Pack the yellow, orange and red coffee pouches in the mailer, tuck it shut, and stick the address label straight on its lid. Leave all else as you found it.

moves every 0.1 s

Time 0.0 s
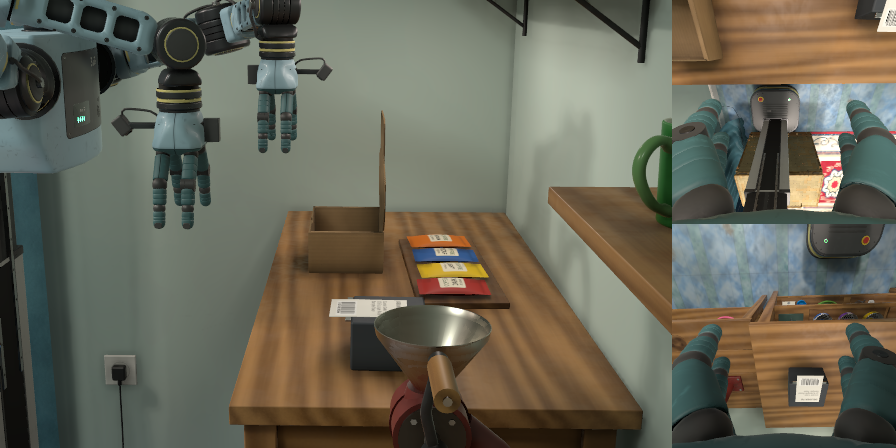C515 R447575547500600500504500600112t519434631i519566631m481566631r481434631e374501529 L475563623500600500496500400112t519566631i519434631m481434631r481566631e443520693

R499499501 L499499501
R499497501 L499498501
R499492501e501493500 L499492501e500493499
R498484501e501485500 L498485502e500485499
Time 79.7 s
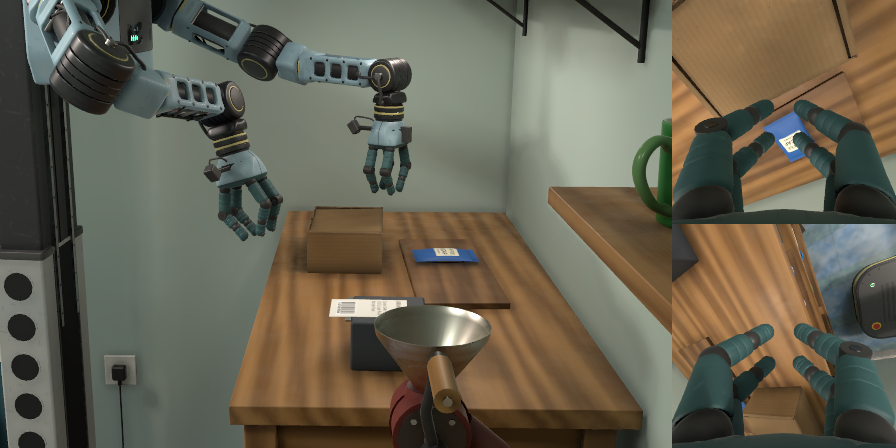C515 R465602622528595487414531541018t518483631i519517631m481517631r481483631e413531566 L526597691500600500553500585017t519517631i519483631m481483631r481517631e460533730

hold
L499499502
hold
hold
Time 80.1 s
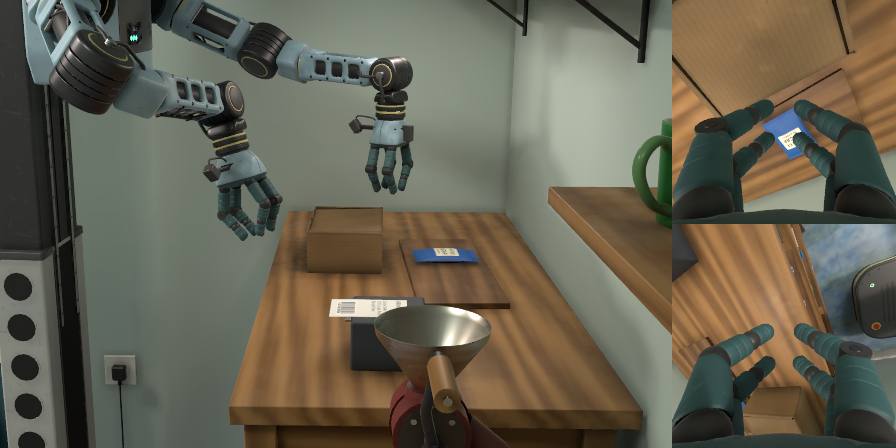C515 R465602623528595486414531541018t518483631i519517631m481517631r481483631e413531566 L526597691501600501553499585017t519517631i519483631m481483631r481517631e460533730

hold
hold
R499500502 L498499502
R499500503 L497500503
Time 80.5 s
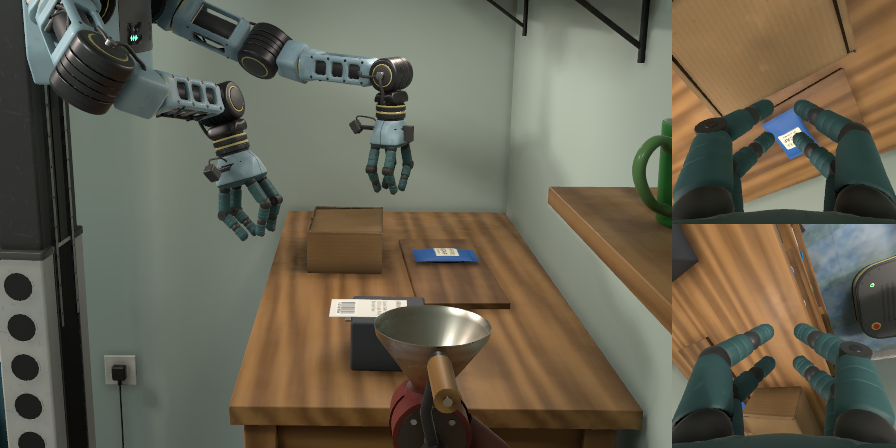C515 R465602623528595487414531541018t518483631i519517631m481517631r481483631e413531566 L526597691501600501553499585017t519517631i519483631m481483631r481517631e460533730

hold
hold
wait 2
R499500501
R497504503502498502500
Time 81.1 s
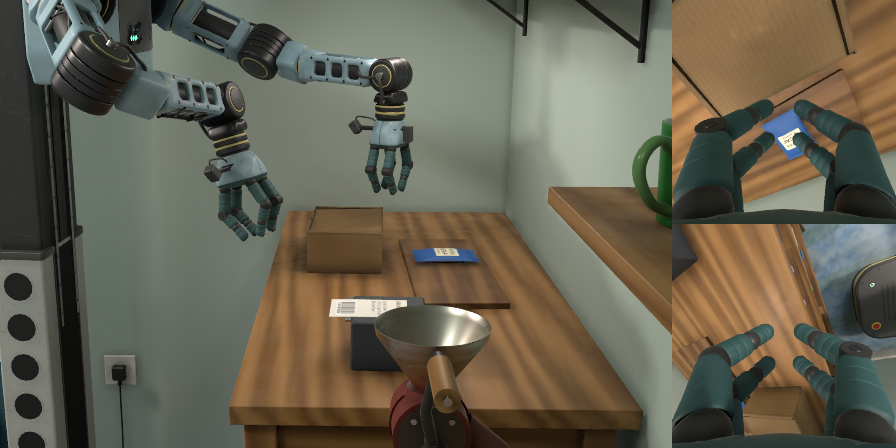C515 R465602623528595487414531541018t518483631i519517631m481517631r481483631e413531566 L526597691501600501553499585017t519517631i519483631m481483631r481517631e460533731

R494511507506493505500
R490520512511487508500
R487527516516481510500
R487530519522478509500
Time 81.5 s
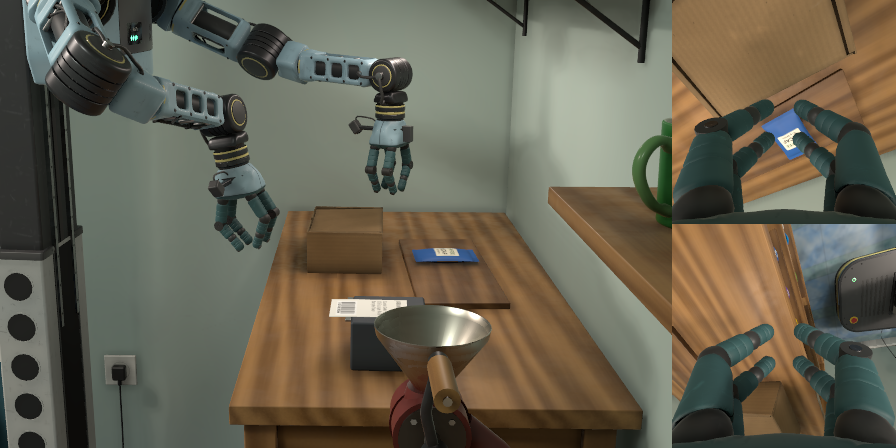C515 R462609627520598502406518530018t518483631i519517631m481517631r481483631e411531565 L526597691501600501553499585017t519517631i519483631m481483631r481517631e460533731

R490530521528477505500
R498526518532478497500
R510520509533483487500
R525513493529489476500
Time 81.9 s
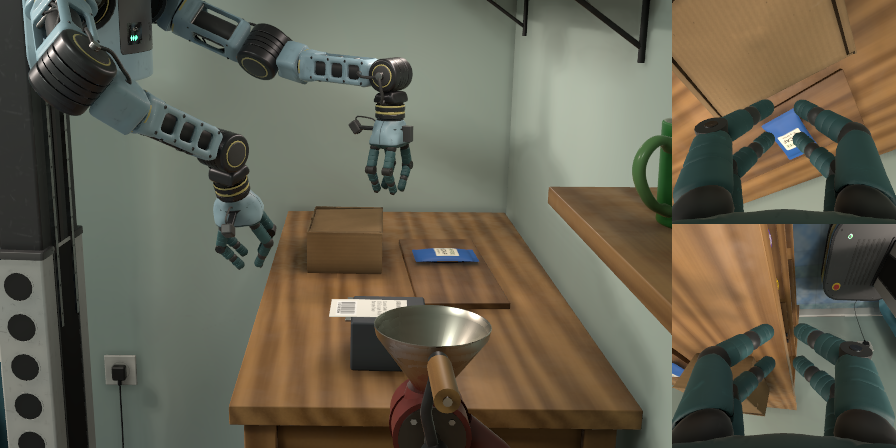C515 R462618633518590540402514512018t518483631i519517631m481517631r481483631e407531563 L526597691501600501553499585017t519517631i519483631m481483631r481517631e460533731

R539507471522498466500
R549502445511506458500
R551498419498513454500e484491493
R547495397485518454500e485492494
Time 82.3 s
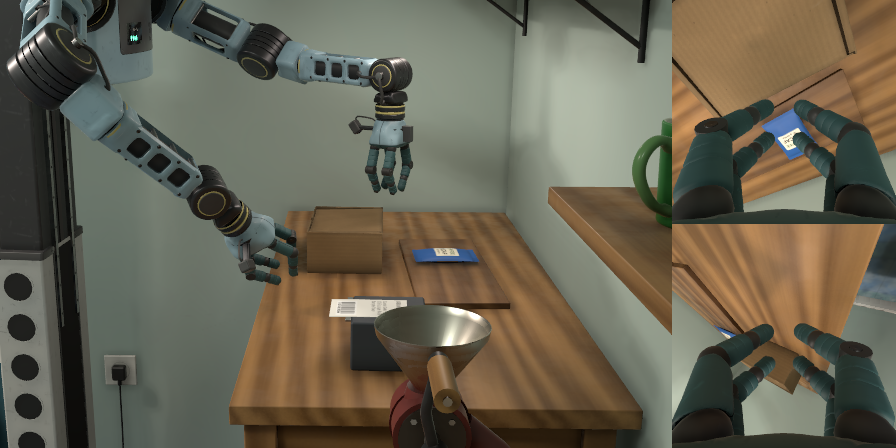C515 R478618616556568547418554520018t518483631i519517631m481517631r481483631e400528561 L526597691501600501553499585017t519517631i519483631m481483631r481517631e460533731

R536492384475521458500e487492495 L499499502
R523489381468523465500e488494496
R510487391467522473500
R501487410470519481500
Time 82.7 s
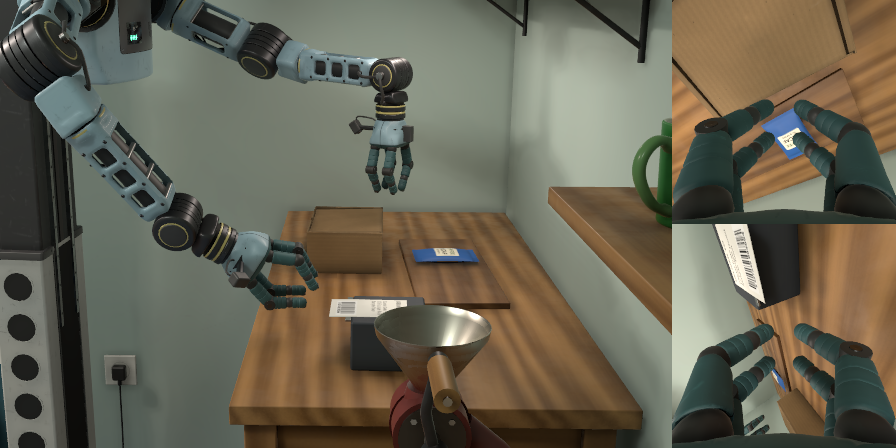C515 R487614578586549511450586512018t518483631i519517631m481517631r481483631e396525559 L526597691501600501553499585017t519517631i519483631m481483631r481517631e460533730

R497489436478514488500
R497493463487509493500
hold
hold
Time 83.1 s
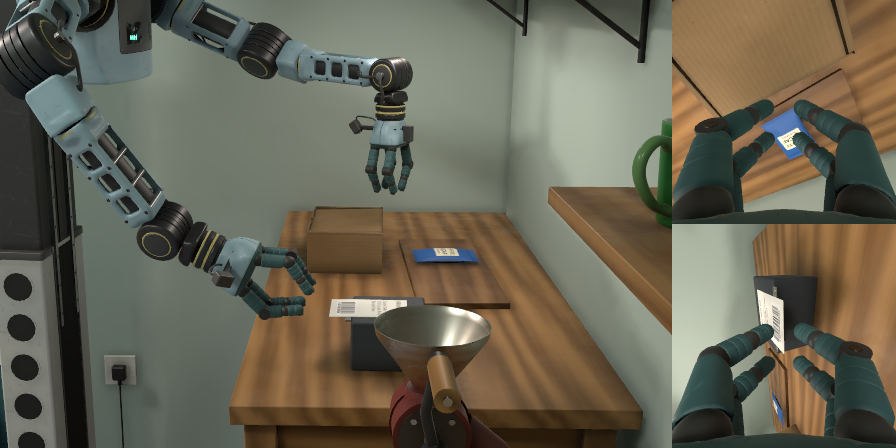C515 R486612564590543495458590503018t518483631i519517631m481517631r481483631e394525559 L526597691501600501553499585017t519517631i519483631m481483631r481517631e460533730

hold
R499499501499500500500
hold
R501500501
R510505502 L498499501
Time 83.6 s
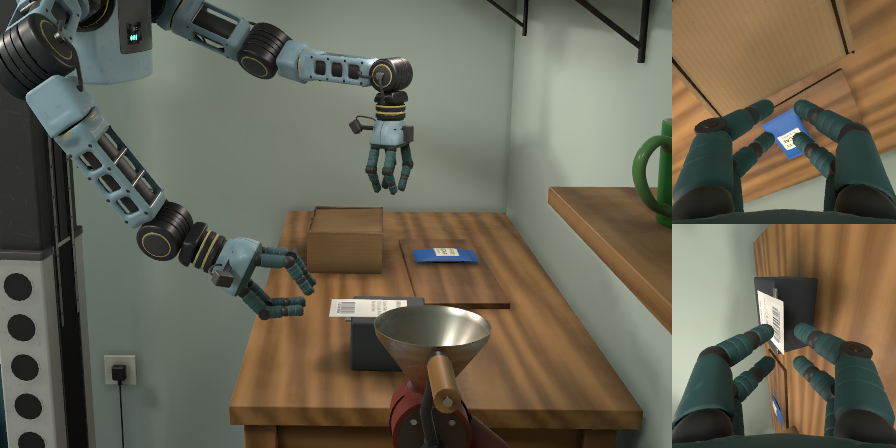C515 R486612564590543495458590502018t518483631i519517631m481517631r481483631e394525559 L526597691501600501553499585017t519517631i519483631m481483631r481517631e460533730

R520510502
R525511502
R525509501
R519505500
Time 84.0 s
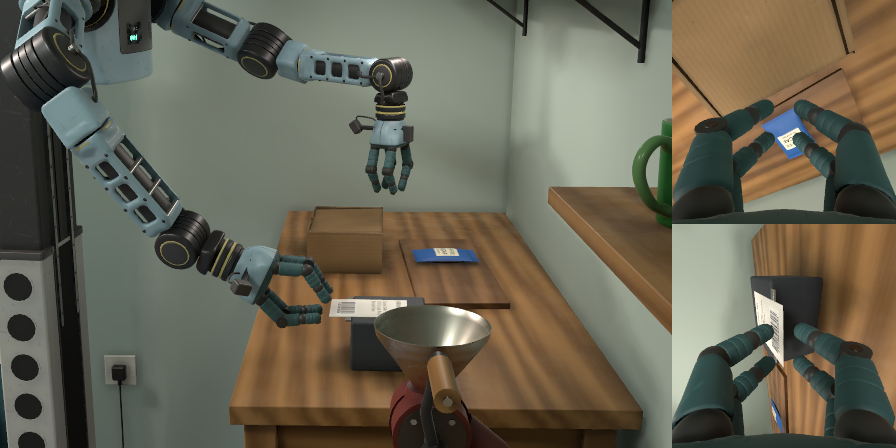C515 R493616564590542495458591502018t518483631i519517631m481517631r481483631e399530561 L526597691501600501553499585017t519517631i519483631m481483631r481517631e460533730

R513501500 L498499501
R507499501
hold
L498499501
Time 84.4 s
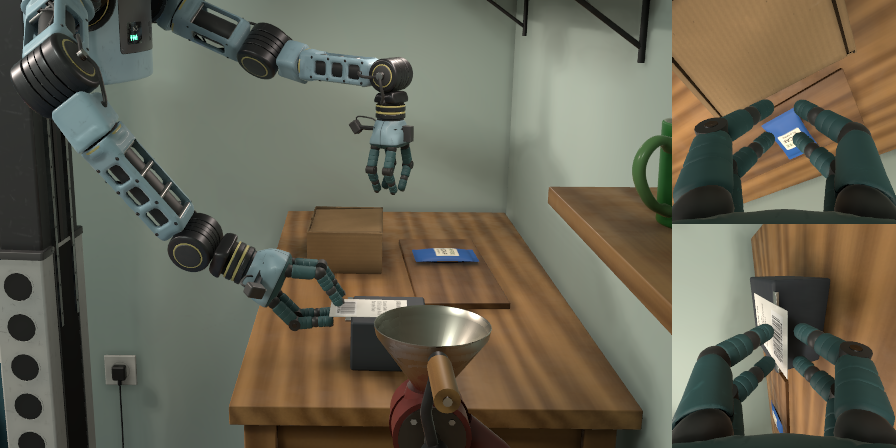C515 R497616564590543495458591502018t518483631i519517631m481517631r481483631e401532562 L526597691501600501553499585017t519517631i519483631m481483631r481517631e460533730

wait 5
R498498501
hold
hold
hold
Rt500505500i500494500m500495500r500505500
